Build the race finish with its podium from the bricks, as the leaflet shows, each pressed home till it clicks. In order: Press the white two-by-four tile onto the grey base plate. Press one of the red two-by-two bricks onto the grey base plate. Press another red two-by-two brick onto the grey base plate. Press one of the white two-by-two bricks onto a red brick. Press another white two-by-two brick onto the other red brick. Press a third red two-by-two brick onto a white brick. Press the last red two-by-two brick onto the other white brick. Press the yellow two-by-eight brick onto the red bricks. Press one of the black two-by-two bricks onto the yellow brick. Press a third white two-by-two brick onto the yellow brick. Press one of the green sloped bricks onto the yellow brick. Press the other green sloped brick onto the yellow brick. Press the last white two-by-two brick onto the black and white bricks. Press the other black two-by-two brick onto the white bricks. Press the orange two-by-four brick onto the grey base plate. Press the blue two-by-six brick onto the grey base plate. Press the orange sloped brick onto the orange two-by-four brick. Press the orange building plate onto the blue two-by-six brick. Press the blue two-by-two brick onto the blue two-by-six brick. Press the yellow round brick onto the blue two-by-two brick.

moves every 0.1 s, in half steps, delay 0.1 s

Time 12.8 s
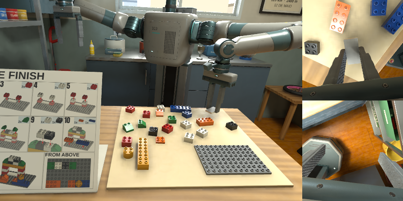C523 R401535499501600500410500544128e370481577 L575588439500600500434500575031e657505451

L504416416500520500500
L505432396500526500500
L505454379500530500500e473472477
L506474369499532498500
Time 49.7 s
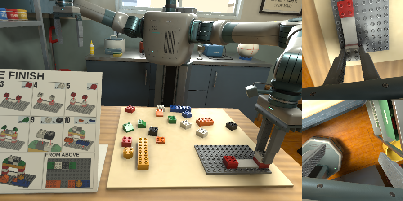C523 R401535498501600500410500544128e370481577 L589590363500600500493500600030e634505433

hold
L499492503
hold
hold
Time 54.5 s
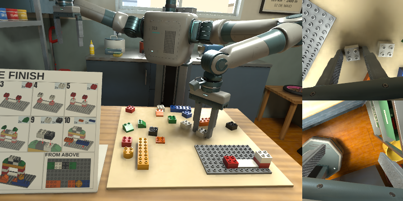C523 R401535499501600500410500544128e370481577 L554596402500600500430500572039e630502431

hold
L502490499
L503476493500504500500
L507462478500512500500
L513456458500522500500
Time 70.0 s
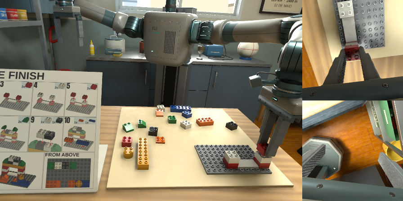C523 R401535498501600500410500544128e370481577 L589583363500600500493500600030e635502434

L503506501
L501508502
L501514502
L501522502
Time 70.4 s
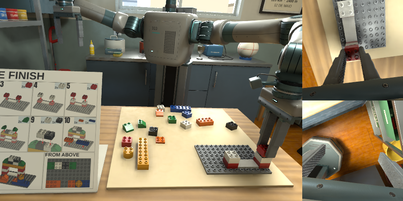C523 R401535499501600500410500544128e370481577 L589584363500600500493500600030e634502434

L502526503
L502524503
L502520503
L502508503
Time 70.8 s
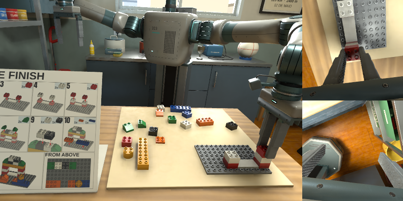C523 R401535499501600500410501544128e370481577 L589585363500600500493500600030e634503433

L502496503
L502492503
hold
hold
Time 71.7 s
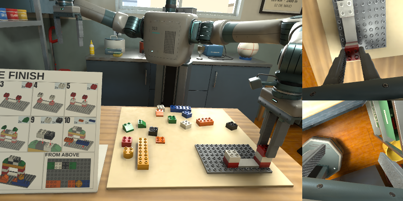C523 R401535498501600500410500544128e370481577 L589584363500600500493500600030e635502434

L499516503
L499508503
L499498503500500500510e493494497
L501498502500500500509
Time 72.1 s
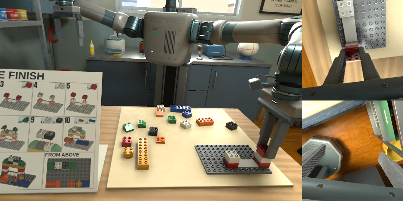C523 R401535499501600500410500544128e370481577 L589585363500600500493500600031e634503433

L501496502
hold
L499492503
L499478503
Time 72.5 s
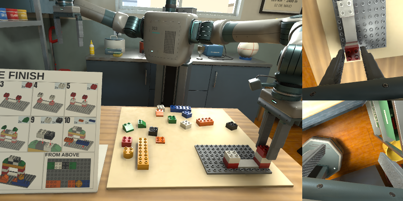C523 R401535498501600500410500544128e370481577 L589585363500600500493500600039e634502434

L497460502500502500508
L481450511
L460450522500504500500
L425462531500506500500
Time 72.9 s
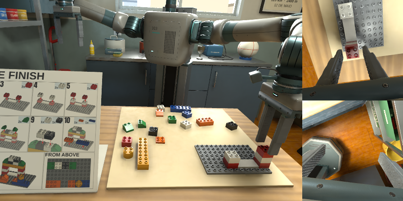C523 R401535498500600500410500544128e370481577 L588580363500600500494500600047e635500434

L392476536500508500500
L369490537500508500500e437484470
L360500539500508500500e424484466
L354506537500506500500
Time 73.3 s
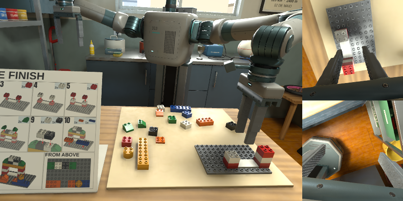C523 R401535499500600500410500544128e370481577 L571576368500600500498500600047e629497431

L353508536500506500500
L352510534500506500500
L353510531500506500500
L353512531501506502500e386500470
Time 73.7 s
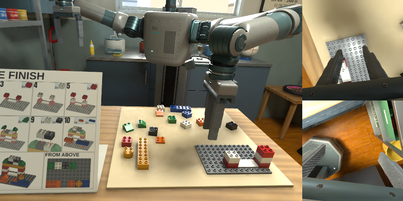C523 R401535499500600500410500544128e370481577 L547578374501600500501500600047e615496426

L351514530499506503500
L352514527499506503500
L352516527498506501500
L358518525498506501500
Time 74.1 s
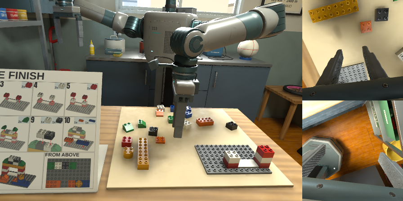C523 R401535499500600500410500544128e370481577 L523580378500600500504500600047e597496421

L364520524500506500500
L376520520
L390520519499504503500
L406518515
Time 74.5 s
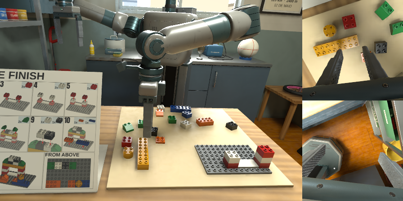C523 R401535499501600500410500544128e370481577 L501583381501600501507499600047e577499420

L425520510498502501500e419520508
L447520507e435518507
L465520505e454516507
L482516502e474512505
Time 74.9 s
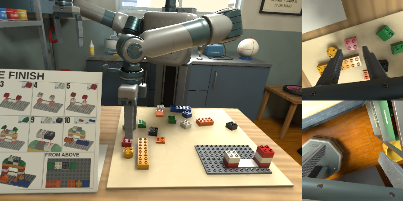C523 R400535499501600500410500544128e370481577 L489587382501600500508500600047e564501420

hold
hold
hold
hold
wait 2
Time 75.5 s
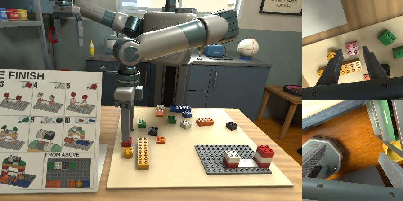C523 R401535499501600500410501544128e370481577 L487589382500600500508500600047e561502421

L506498501
hold
hold
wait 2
L500504500500492500500
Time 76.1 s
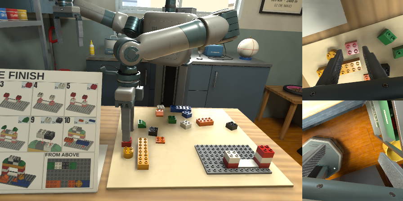C523 R401535499501600500410501544128e370481577 L487589382500600500508500600047e561502421

L497512499500486500500
L498526501500486500500
L498536501
L503536501
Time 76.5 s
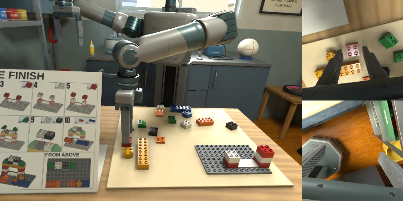C523 R401535499501600500410501544128e370481577 L487591382501600500502500600047e560504421

L503530501
hold
hold
hold
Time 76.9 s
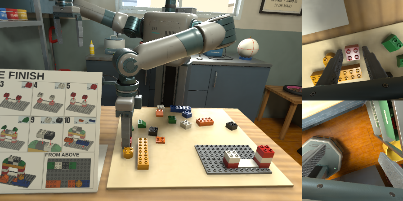C523 R401535499501600500410501544128e370481577 L487596382501600500501500600047e560507421

hold
L503498501501500502471
hold
L503498501
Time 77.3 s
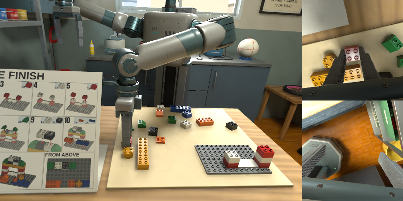C523 R401535499501600500410501544128e370481577 L486596382500600500501500600030e560507421

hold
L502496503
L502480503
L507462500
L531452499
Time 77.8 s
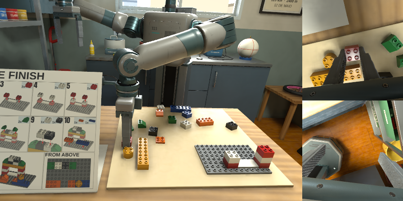C523 R401535499501600500410501544128e370481577 L486596382500600500502500600030e560507421

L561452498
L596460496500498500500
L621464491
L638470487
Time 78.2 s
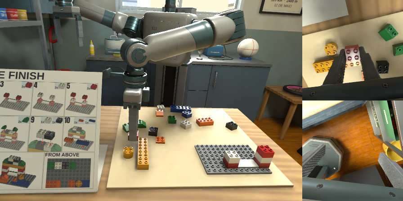C523 R400535499501600500410501544128e370481577 L494588382500600500501500600031e569502420

L646472484502498499500e622480503
L649476482502496499500e621484508
L650478479e621486515
L650480476e616492519
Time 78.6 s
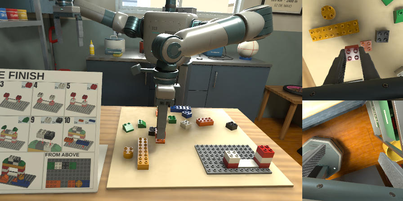C523 R401535499501600500410501544128e370481577 L516584379500600500500500600030e589498420

L651480474500496500500e611496522
L649480470e603500525
L646482467500496500500e595502528
L639484463502496499500
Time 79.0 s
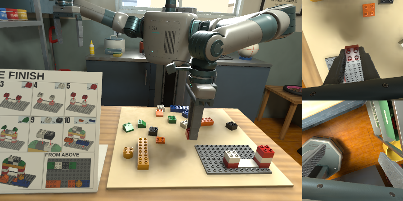C523 R401535499501600500410501544128e370481577 L543581374499600500498500600030e613497425

L629486459501494497500
L610492455
L589498453499494498500
L550506457
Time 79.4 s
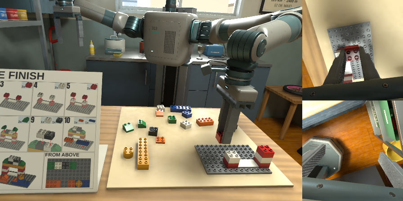C523 R401535499501600500410500544128e370481577 L561579368500600500496500600030e621497428

L514516464
L493520476
L487518487
L492512496
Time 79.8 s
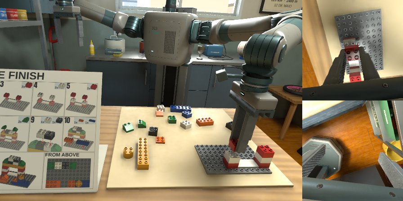C523 R401535498500600500410500544128e370481577 L567581362500600501494499600030e620500427

hold
hold
hold
hold
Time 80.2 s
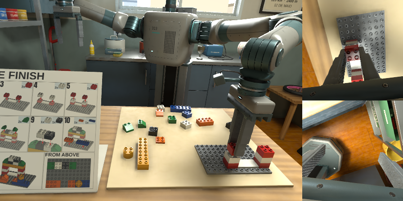C523 R401535499501600500410500544128e370481577 L566583361500600500494500600030e619500426

hold
L499498503
L498498504
hold
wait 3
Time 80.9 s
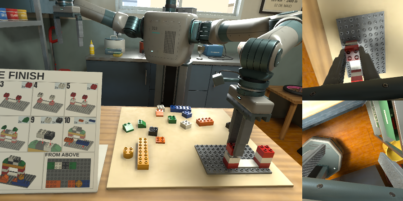C523 R401535499501600500410500544128e370481577 L565583361500600500494500600030e619500426

L498498501500498500500
L497500499
L498504501
L501506502
L504506502
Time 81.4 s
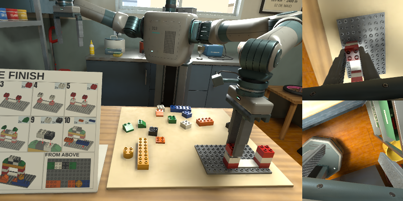C523 R401535499501600500410500544128e370481577 L565583361500600500493500600030e618501426

L504506499
L503510501
L501514502
L501522502
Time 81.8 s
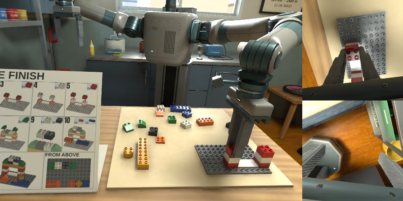C523 R401535499501600500410500544128e370481577 L565584361500600500493500600030e618501426

L501528502
hold
L501520502
L501508502
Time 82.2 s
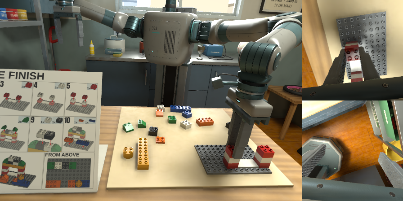C523 R401535499501600500410501544128e370481577 L565585361500600500493500600030e618502426

L501496502
L502492503
hold
hold
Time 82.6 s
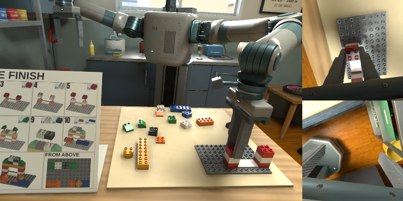C523 R401535498501600500410500544128e370481577 L565585361500600500493500600030e618502426

hold
hold
hold
hold
L500508500
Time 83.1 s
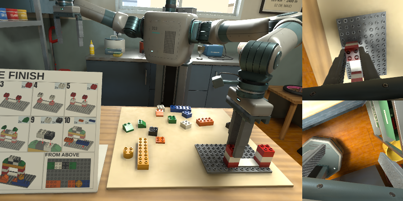C523 R401535499501600500410500544128e370481577 L565584361500600500493500600030e619501426

L501516502e491504497
L501508502
L501498502500500500510
L501498502500500500509
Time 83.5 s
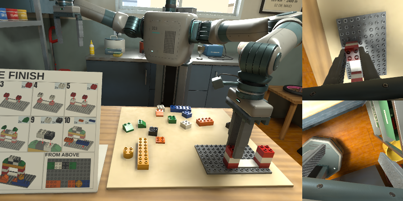C523 R401535499501600500410500544128e370481577 L565585361500600500493500600030e618501426

hold
L501494502
L502492503
L501478502
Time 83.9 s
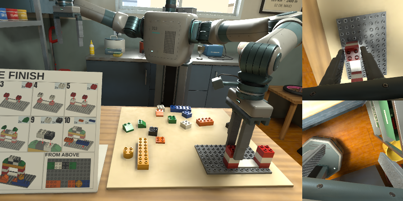C523 R401535498501600500410500544128e370481577 L565585361500600500493500600039e618501426

L497462502500498500500
L476450504500484500500
L452450508500468500497
L417464512500444500500
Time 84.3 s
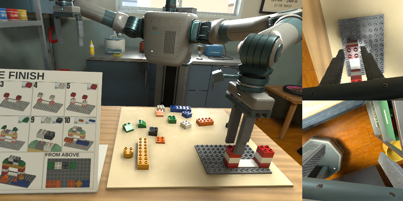C523 R401535499500600500410500544128e370481577 L562579361500600500486500599036e617498426

L390478516500424500500
L368492519500410500500e400484476
L358502518500402500500e385488476
L354510519498398501500
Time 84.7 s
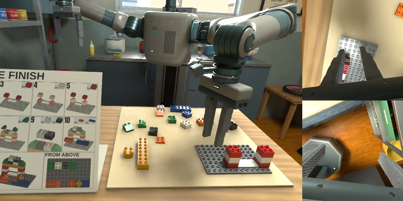C523 R401535498500600500410500544128e370481577 L546576363500600500449500586036e608496423

L353516521498398501500
L360522521498402501500
L368524519500408500500
L383526516500418500500
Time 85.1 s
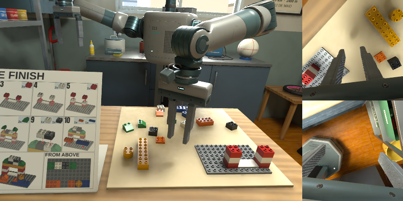C523 R401535499501600500410500544128e370481577 L522579366500600500411500546036e589495420

L396528514498428501500
L415528513498440501500
L433530511498452501500
L454530507498466501500
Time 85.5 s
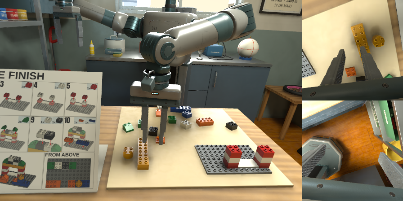C523 R401535499501600500410500544128e370481577 L506584368501600500400500508036e572498420

L472528504498480501500
L488520503500490500500
hold
hold
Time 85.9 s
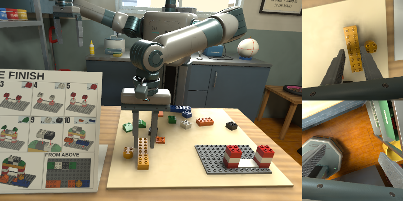C523 R401535499501600500410501544128e370481577 L501588368501600500400501496036e566501420

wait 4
L506498501
hold
hold
hold
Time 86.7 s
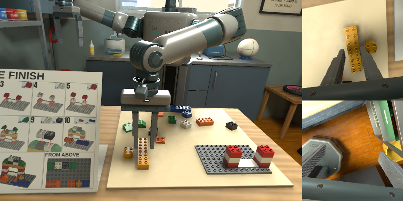C523 R401535499501600500410501544128e370481577 L501589368501600500400501496036e566501420

hold
L498498533498498501505
L496498558e519476499
L496506555500498500500
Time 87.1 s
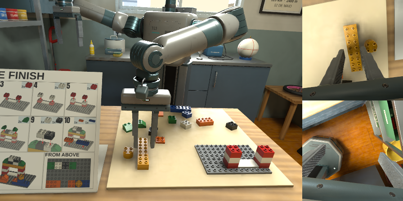C523 R401535499501600500410501544128e370481577 L500589371500600500400500495041e567501420

L500516536
L500528514
L502536506
L502534503
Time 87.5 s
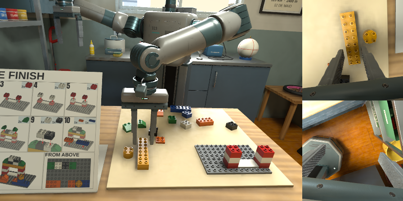C523 R401535499501600500410501544128e370481577 L500592376501600500400501495041e569499420

L504528502
hold
hold
hold
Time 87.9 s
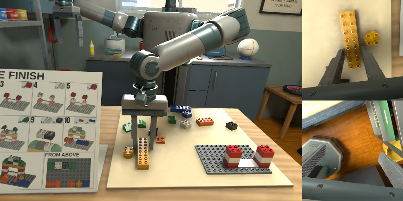C523 R401535499501600500410501544128e370481577 L500596376501600500400501495041e568502420

hold
L501498502498500501477
hold
hold
hold
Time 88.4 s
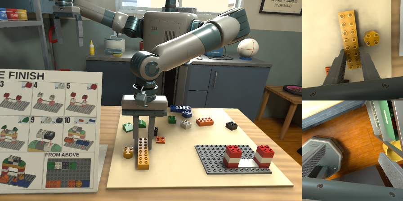C523 R401535499501600500410501544128e370481577 L500596376500600500400500495030e569502420

L503496501
L503482501
L506464501
L519446499500508500500
L538438496502518499500
